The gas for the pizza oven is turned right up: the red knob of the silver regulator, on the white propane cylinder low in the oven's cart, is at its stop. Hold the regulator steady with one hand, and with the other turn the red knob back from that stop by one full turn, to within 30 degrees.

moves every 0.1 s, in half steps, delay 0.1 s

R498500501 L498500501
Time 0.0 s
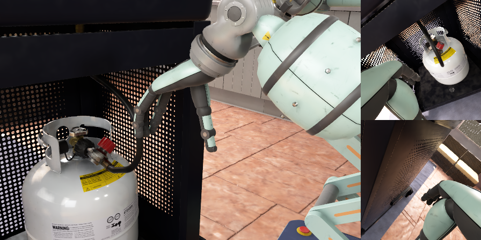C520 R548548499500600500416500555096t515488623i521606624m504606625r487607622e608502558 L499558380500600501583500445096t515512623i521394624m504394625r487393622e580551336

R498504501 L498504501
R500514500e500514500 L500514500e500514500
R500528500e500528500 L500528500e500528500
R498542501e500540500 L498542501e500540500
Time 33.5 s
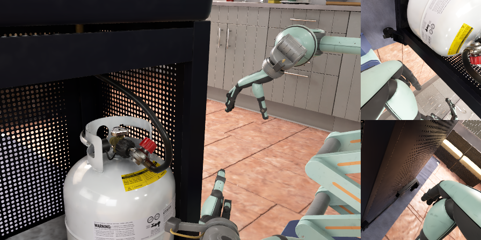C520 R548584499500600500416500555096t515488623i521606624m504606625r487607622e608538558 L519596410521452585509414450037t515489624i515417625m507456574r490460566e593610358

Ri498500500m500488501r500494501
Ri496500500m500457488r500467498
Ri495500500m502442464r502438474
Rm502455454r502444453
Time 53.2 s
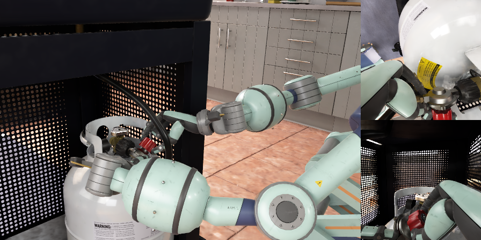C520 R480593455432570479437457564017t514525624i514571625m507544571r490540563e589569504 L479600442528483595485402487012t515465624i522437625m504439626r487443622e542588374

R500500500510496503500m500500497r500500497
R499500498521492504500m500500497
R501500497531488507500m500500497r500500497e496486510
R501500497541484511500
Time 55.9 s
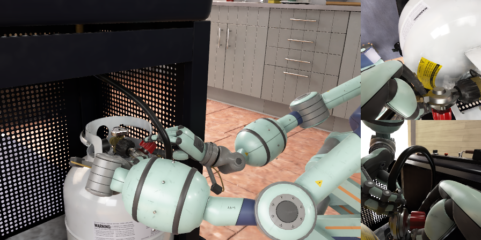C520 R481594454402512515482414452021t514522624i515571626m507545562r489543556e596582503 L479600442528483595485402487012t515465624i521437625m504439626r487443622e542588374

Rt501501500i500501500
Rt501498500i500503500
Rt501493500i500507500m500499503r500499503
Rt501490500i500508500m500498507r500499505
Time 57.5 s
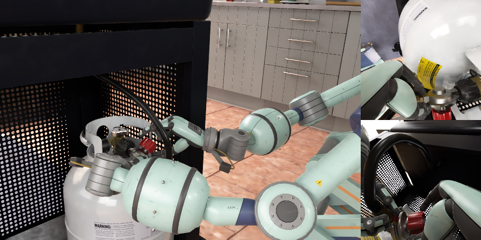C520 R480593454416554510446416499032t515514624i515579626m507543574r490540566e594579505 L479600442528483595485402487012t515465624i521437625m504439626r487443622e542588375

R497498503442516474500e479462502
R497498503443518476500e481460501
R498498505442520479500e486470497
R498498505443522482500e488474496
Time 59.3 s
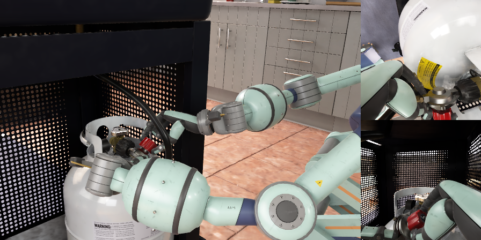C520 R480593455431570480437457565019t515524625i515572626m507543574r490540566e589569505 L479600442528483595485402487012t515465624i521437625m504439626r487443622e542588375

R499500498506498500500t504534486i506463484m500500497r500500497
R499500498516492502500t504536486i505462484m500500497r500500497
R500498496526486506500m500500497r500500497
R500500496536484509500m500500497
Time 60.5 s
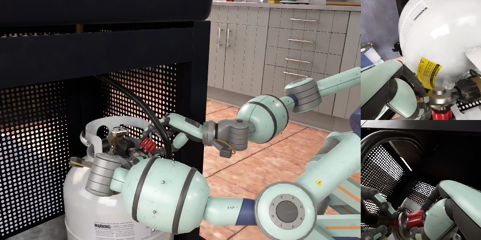C520 R480593454418557508443418502017t517525624i514571626m507544564r490542557e592575507 L479600442528483595485402487012t515465624i521437625m504439626r487443622e542588374

R501504497543490530500e513526495
R501504497541490531500e511524491
R502504499537492532500e512524487
R500506500538492534500e510520483
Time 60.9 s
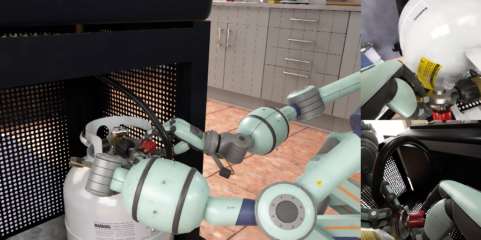C520 R481594454408536516461412473018t516525624i514570626m507544563r490542556e595580506 L479600442528483595485402487012t515465624i521437625m504439626r487443622e542588374

R500506500533492532500e507514480
R500504500523494525500e503510481
R498502501513496516500 Lm501514493
hold
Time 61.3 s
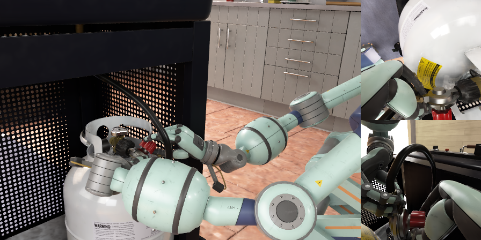C520 R481594454402514516480414453018t515525624i514570625m507544563r490542556e596582503 L479600442528483595485402487012t515465624i521437625m504439626r487443622e542588374

hold
R500500500500500500500
hold
hold
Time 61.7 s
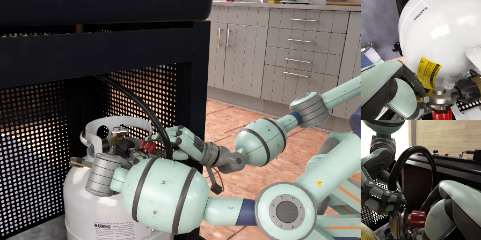C520 R481594454402513516481415452018t515525624i514570625m507544563r490542556e596582503 L479600442528483595485402487012t515465624i521437625m504439626r487443622e542588374

hold
R500500500500500500500
hold
hold
hold
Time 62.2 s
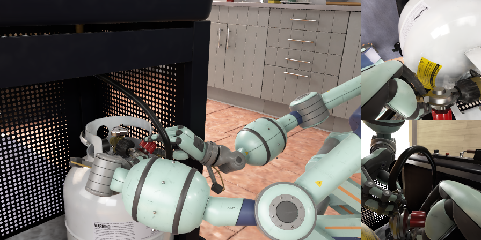C520 R481594454402513516481415452019t514524624i514570626m507545562r490543556e596582504 L479600442528483595485402487012t515465624i521437625m504439626r487443622e542588374

Rt502534488i507464485m500501499r500501499
Rt501517496i503481495
Rt500499500i500500501m500499500r500499500
Ri500501500m500499501r500499501
hold
Rt500500499i500500499
R498500501t500499500i500501500
Rt500495500i500504500m500500501r500500501
Rt501491501i501508500m500499505r500499505
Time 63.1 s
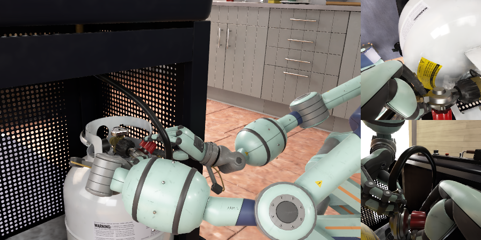C520 R481594454402513516481415452022t514522624i514574626m507544563r490542557e596582503 L479600442528483595485402487012t515465624i521437625m504439626r487443622e542588374

Ri501506500m500499507r500498506 Lt499478492i498515495
Rt501496500m500499507r500498506
Rm499500506r500499505
Ri500499500r500500503 Lt501474489i500516494m501515492
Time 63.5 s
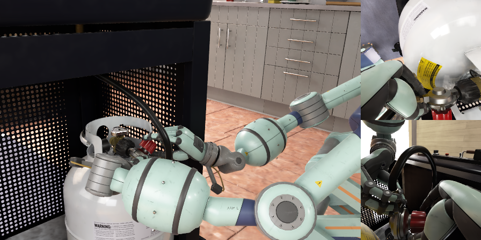C520 R481594454402513516481415452033t515514624i515580626m507543571r490540563e596582503 L479600442528483595485402487012t514465624i520438625m504439626r487443622e542588374

R500498500494502496500 Lt501471487i500518493m501516492
R498494501484504487500 Lt502468484i500520492m501517491
R498492501470508473500
R496490502458510465500e506508504
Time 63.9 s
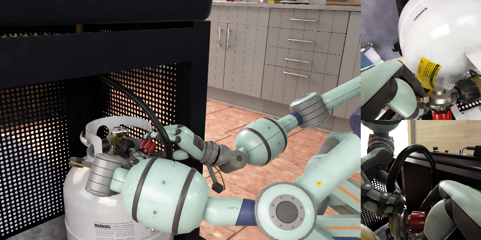C520 R480594454404521517474412459032t515514624i515579626m506543574r490540565e597584504 L479600442528483595485402487011t515464624i520438625m503439626r487443622e542588374

R496490502452512461500e494490507 Lt502469485m503518490
R496492502448512463500e484472509
R497494503447514465500e482472503 Lm501517491
R497496503444514469500e483470500 Lm498515492
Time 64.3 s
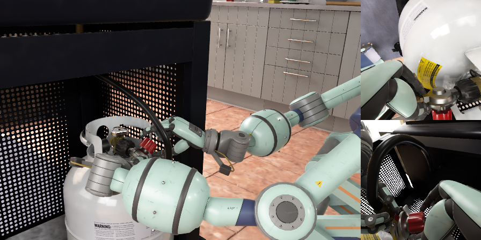C520 R480593454415551511448415495032t515514624i515579626m506543574r490540566e595580505 L479600442528483595485402487012t515465624i521438625m508439626r487443622e542588374

R497496503443514471500e479464502
R497496503443516476500e479460502 Lm500517491
R497498503442520479500e484466498
R498498505440522481500e485472495
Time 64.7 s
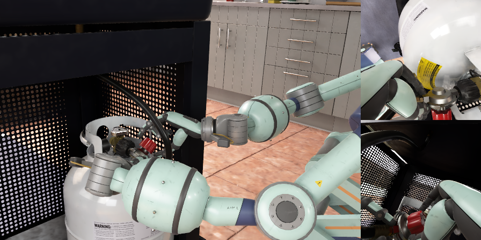C520 R480593454427568494435433536032t515514624i515579626m506543574r490540566e591572505 L479600442528483595485402487011t515464624i521438625m504439626r487443622e542588375

R500500504449520486500e491478499
R500500504464516491500e491480499 Lm503518490
R499500503479510496500
R498500501 Lm501517491
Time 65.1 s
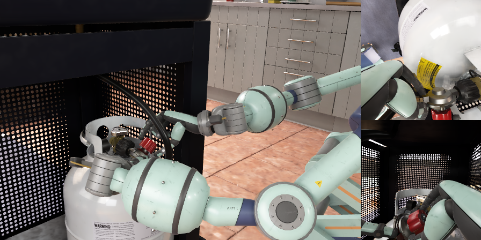C520 R480593455431570480437456563032t515514624i515579626m506543574r490540566e589569505 L479600442528483595485402487011t515465624i521438625m506439626r487443622e542588374

R500502500497500499500 Lt500472487i499518493m498514493
Lt501468485i499520492m498515492
Ri500499500 Lm500517491
Rt500504501i500496500
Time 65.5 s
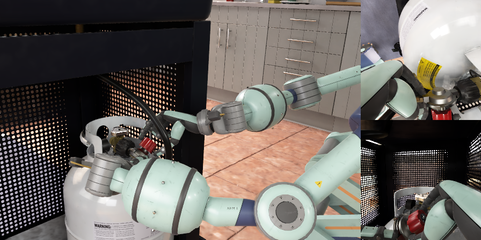C520 R480593455432570479437457565032t515514624i515579626m506543574r490540566e589569505 L479600442528483595485402487011t515464624i521438625m504439626r487443622e542588374

Rt500507501i500492500
Rt500510500i500490499
Rt500511500i500489500
Ri500498500m500501501
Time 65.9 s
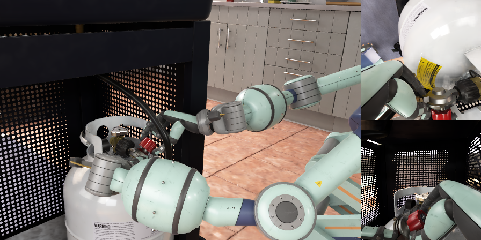C520 R480593455431570479437457565020t515523625i515573626m506543573r490540566e589569505 L479600442528483595485402487011t515464624i521438625m503439626r487443622e542588374

Rt501509498i502487497m500501500
Rt502523492i504473491m500500497r500500497
Rt504535485i506461483
R499500498507496501500i505463484m500500497r500500497
R499498498519492503500t504535486i506461484m500500497r500500497
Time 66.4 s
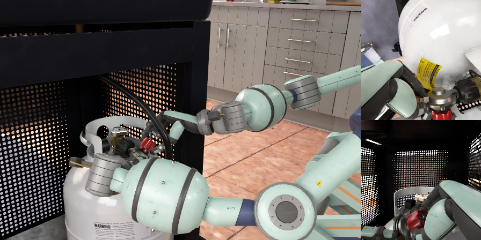C520 R480593455432570479437457564017t515525624i516571625m506543571r490540563e589569505 L479600442528483595485402487011t515464624i521438625m503439626r487443622e542588374

R501498497531488507500m500500497e495484509
R500500496541484511500t502535486m500500497r500500497
R500500496547482513500t501534486i508460483m500500497r500501497
R500500496547482515500e506514504
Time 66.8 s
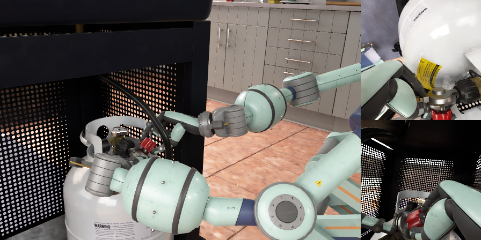C520 R480593455429570490434440545017t518526624i514572626m506543567r490540560e588566507 L479600442528483595485402487011t515464624i521438625m503439626r487443622e542588374

R500500496549484519500t500533486i507460483m500500497r500501498e510530498
R502502495550486521500e514534497
R502502495548488523500t499534487m500501498r500501498e516534496
R502502495547488526500e515536494
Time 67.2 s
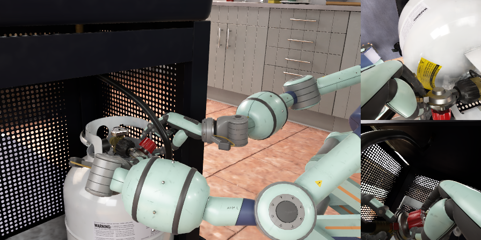C520 R480593455422562505439422513017t518526624i515572626m506543564r490541557e591573508 L479600442528483595485402487011t515464624i521438625m503439626r487443622e542588375

R502502495546488529500e517536493
R500504496545490531500e516532491
R501506497544490534500e515530489
R501506497542490535500t502536485i505462483m500501499r500501500e514526488
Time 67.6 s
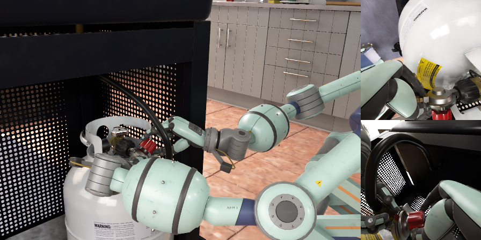C520 R481593454409538516459412476018t515524624i516570626m506544563r490542556e595580506 L479600442528483595485402487011t515464624i521438625m503439626r487443622e542588374

R502506499534490529500e510518487
R500504500525494524500
R499502498515496515500
hold
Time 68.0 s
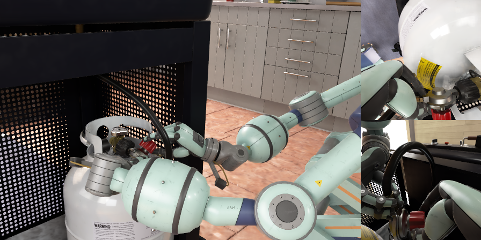C520 R481594454403520517475413458018t514524624i516570626m506545563r490543556e596581504 L479600442528483595485402487011t515464624i521438625m503439626r487443622e542588375

Rt504536486
R500500500501500502500
hold
Rt504534487i505464484
Rt502517496i502482495
Rt500499500i501500500
Ri500501500
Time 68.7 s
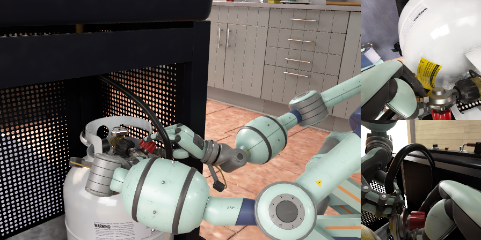C520 R481594454403518517476413457020t514523624i516571626m506545563r490543556e596581504 L479600442528483595485402487011t515464624i521438625m503439626r487443622e542588375

hold
Rt501500500i500501500
R498498501t500499500
Rt501495500i501504500m500500501r500500501
Rt501491500i500507500m500499505r500498505
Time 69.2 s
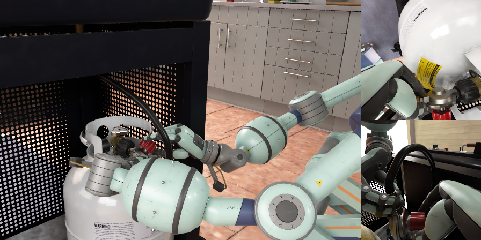C520 R481594454403518516477413457024t514520624i516573626m506545563r490543556e596581504 L479600442528483595485402487011t515464624i521438625m503439626r487443622e542588375

Rt501491500m500498507r500499505
Rt501496500i499503499m500498508r500499505
Rm500500506r500499505
Rt500501500m500500504r500499504
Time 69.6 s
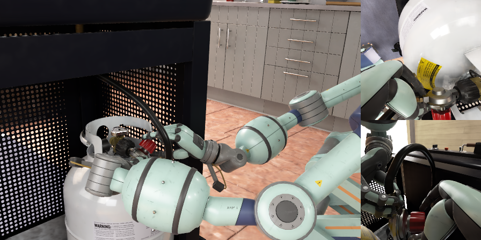C520 R480594454403518517477413457033t515513624i516579625m506543571r490541562e595581504 L479600442528483595485402487011t515464624i521438625m503439626r487443622e542588375

R500498500493502494500m500500503r500499503
R500496500483504485500
R498496501472508475500m500500501r500500501
R497492503461510468500r500500501
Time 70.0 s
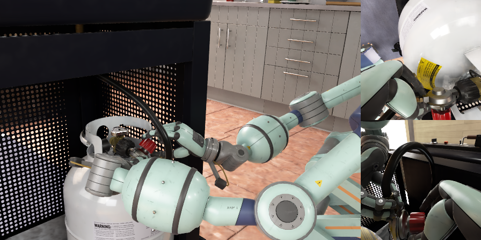C520 R480593454406530517466411468033t515514624i515579625m506543574r490540565e597583504 L479600442528483595485402487011t515464624i521438625m503439626r487443622e542588375

R496492502453510465500e496496502
R496492502450512467500e483474507
R496494502449512469500e478466505
R497496503447514472500e484468502
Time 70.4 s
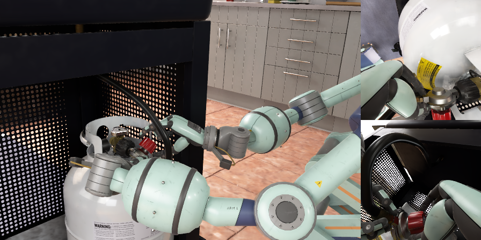C520 R480593454419559506442419509033t515514624i515579625m506543574r490540566e594579505 L479600442528483595485402487011t515464624i521438625m503439626r487443622e542588374

R498496505446516474500e481464501
R497496503445516477500e481462501
R497496503444518480500e485468500
R498498505444520484500e486472497
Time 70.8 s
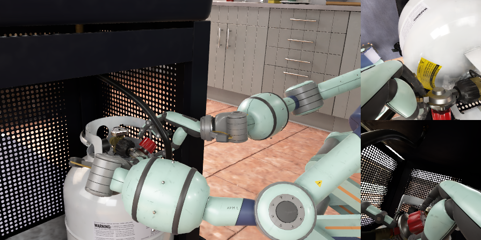C520 R480593454429569491434438542033t515514624i515579625m506543574r490540566e591572505 L479600442528483595485402487011t515464624i521438625m503439626r487443622e542588375

R500500504453518487500e488476498
R500500504466514490500e492486497
R499500503479510496500
hold
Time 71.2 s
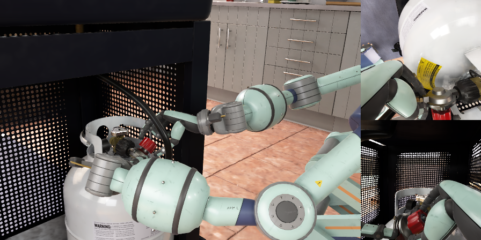C520 R480593455432570479437457564033t515514624i515579625m506543574r490540566e589569505 L479600442528483595485402487011t515464624i521438625m503439626r487443622e542588375

hold
hold
Rt500504500i500497500
Rt500507500i500493500
Rt500510500i500490500
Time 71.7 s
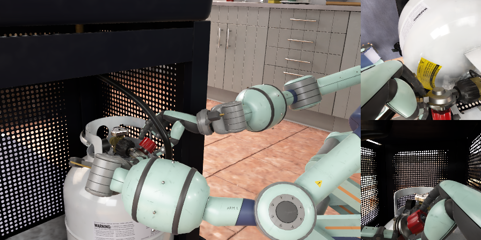C520 R480593455432570479437457565028t515517624i515576625m506543574r490540566e589569505 L479600442528483595485402487011t515464624i521438625m503439626r487443622e542588375

Rt500511500i500489500
Rt500510500i500498500 Lt501469486m502518491
Rt500499500
Rt501513497i502484496m500500498r500500498
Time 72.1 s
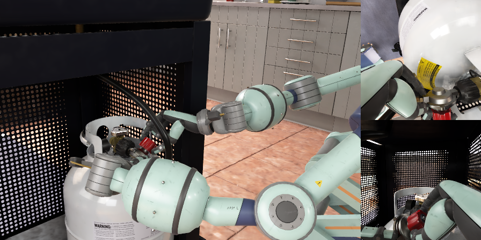C520 R480593455432570479437457564020t515523625i515573626m506543574r490540566e589569505 L479600442528483595485402487012t515465624i521438625m506439626r487443622e542588374

Rt503526491i504470490m500500497r500500497 Lt501469485i499520491m499516492
Rt504535486i506463485m500500497
Ri505464485m500500497r500500497
R500500500507498501500t504535486i506463484m500500497r500500497
R502500499516494502500m500500497
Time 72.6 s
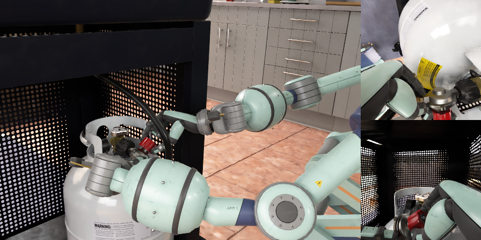C520 R480593455432570480436457564017t515525624i515571625m506543570r490540562e589569505 L479600442528483595485402487012t515465624i521438625m506439626r487443622e542588375

R501498497526488506500m500500497r500500497
R500498496536484509500t502534486m500500497
R500500496542484513500
R502500495545484514500t501534486m500500497r500501497
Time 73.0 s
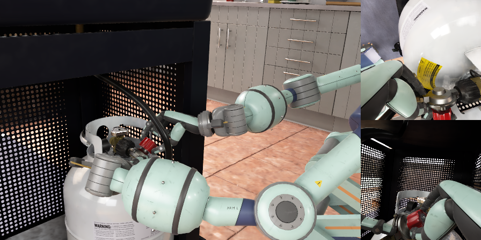C520 R480593455430571488434442547017t517525624i515571625m506543567r490540559e589568507 L479600442528483595485402487011t515465624i521438625m506439626r487443622e542588375

R502500495545484516500e505514502
R501500493544486519500e512530497 Lt502469486i499520492
R502502495542488519500m500501498r500501499e514532497
R502502495543488521500e510526498
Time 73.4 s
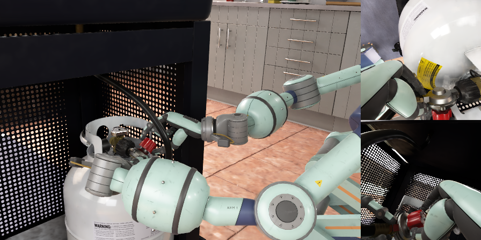C520 R480593455423564503438424518017t516525624i515571625m506543564r490541556e591572507 L479600442528483595485402487012t515465624i520438625m506439626r487443622e542588375

R502502495542490524500e512526497
R502504495541490526500e515530494
R501504497536492524500
R501502497525494520500e509516494
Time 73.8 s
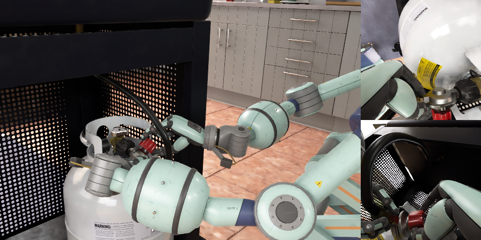C520 R480593454413548513451414488018t516525624i516571625m506544563r490542556e593577507 L479600442528483595485402487012t515465624i520438625m506439626r487443622e542588374

R499500498514496514500
R499500498
hold
hold
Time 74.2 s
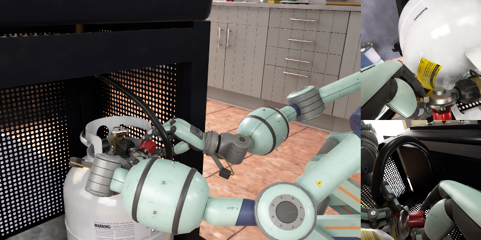C520 R481593454410541515457412479018t515525624i515571625m506544563r490543556e594578507 L479600442528483595485402487012t515465624i520438625m506439626r487443622e542588374

Rt501525492i503473491r500501500
Rt500508498i501492498r500501500
Rt500499500i501500500r500499500
Ri501501500r500499500 Lt503469485m499517491
Rt501500500i500501500
Rt501500500i500501500
Rt501498500i500503500
Rt501492500i500507500m500499504r500499503
Rt501488500i500509500m500499507r500499505
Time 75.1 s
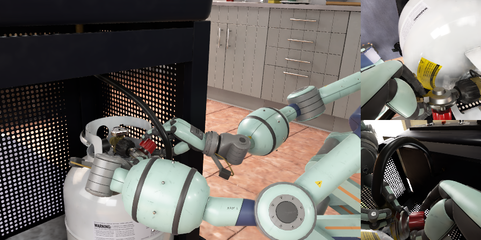C520 R480593454410540515458412479024t515520624i516574625m506544563r490542556e594578506 L479600442528483595485402487011t515465624i520438625m506439626r487443622e542588374

Rt500492500i499506500m500498507r500499505
Rt500497500m500500506r500499506
Rm500501505r500499505
R501498502502500499500
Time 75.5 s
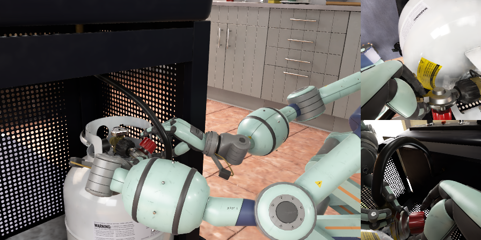C520 R480593454410540515458412479036t515511624i515581625m506543571r490540563e594578506 L479600442528483595485402487011t515465624i520438625m506439626r487443622e542588374

R506494504504500494500r500500502
R511486506507498491500m500500501
R516478508510496487500
R521474509513496484500
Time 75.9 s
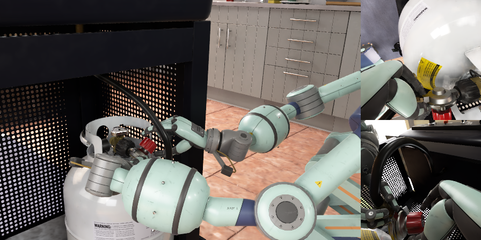C520 R482591455411544516454415475036t515512624i515581625m506544574r490540566e594577512 L479600442528483595485402487011t515465624i520438625m506439626r487443622e542588374

R522470506513494479500
R519468505512492478500
R514474503508494484500
R509484501506496489500
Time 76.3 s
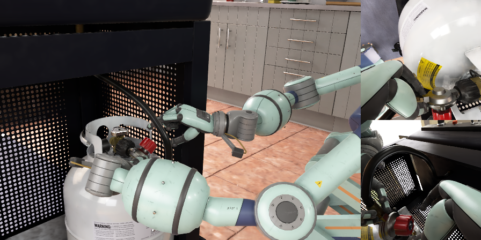C520 R487586456418554517443425465036t515512624i515581625m506544574r490540566e593570521 L479600442528483595485402487011t515465624i520438625m506439626r487443622e542588374

R504492498
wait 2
Lt502477491i500514495m499512494
Lt500493498i500504499m500504499
Lt500501500i500499500m501500500
Lm501499500r500499500
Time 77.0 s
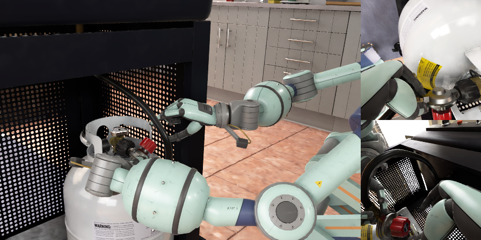C520 R488584456420557517441428463036t515512624i515581625m506544574r490540566e593568522 L479600442528483595485402487013t515465624i521437625m505438626r487443622e542588374

Lt500501500i499500500r500498500
Li499500500m500499500r500498500
Lt500503500i500497500m500497500r500496500
Lt500509500i500493500m499493499r500491500
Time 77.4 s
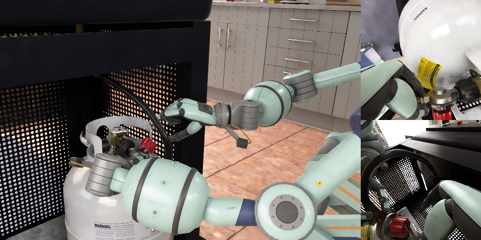C520 R488584456420557517441428463036t515512624i515581625m506544574r490540566e593568522 L479600442528483595485402487018t515468624i520435625m506436626r487441622e542588374

Lt500513500i501487500m499491499r500491500
Lt500513500i501487500m499490499r500487500
Lt500511500i501489500m499490500r500486500
Lt500510500i500490500m499490500r500485500
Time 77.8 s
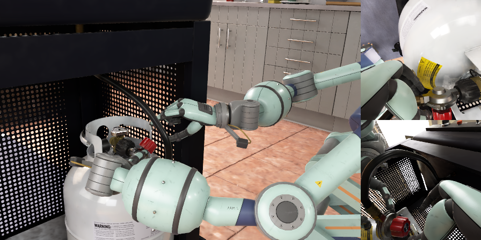C520 R488584456420557517441428463036t515512624i515581625m506544574r490540566e593568522 L479600442528483595485402487045t515482624i521420625m505424625r487426622e542588374

Lt500508500m499492500
Li500497500
Li500501500
Li500502500
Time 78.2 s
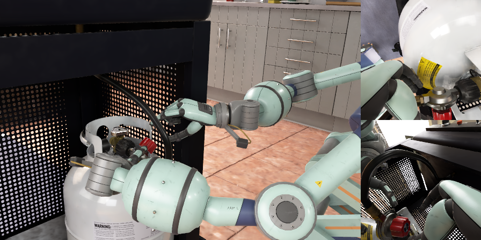C520 R488584456420557517441428463036t515512624i515581625m506544574r490540566e593568522 L479600442528483595485402487059t515490624i521415625m504416625r487417622e542588374

R504500500 L499500498i500502500
R517498495 L494504485
R534496488 L491508471
R553492481 L490508465
R566490477 L490508465
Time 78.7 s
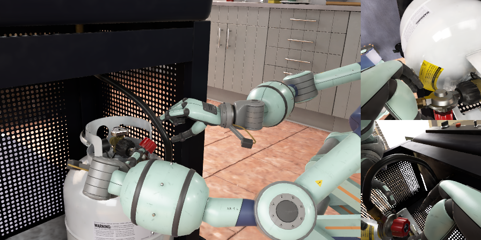C520 R493584454420557517441428463036t515512624i515581625m506544574r490540566e594570524 L478601438528483595485402487059t515490624i521416625m504416625r487417622e541587373

R572490481e510506520 L488508466
R573490489 L492508464499502503500
R572490503 L501502461499504513500
R570492517 L512498454500508526500
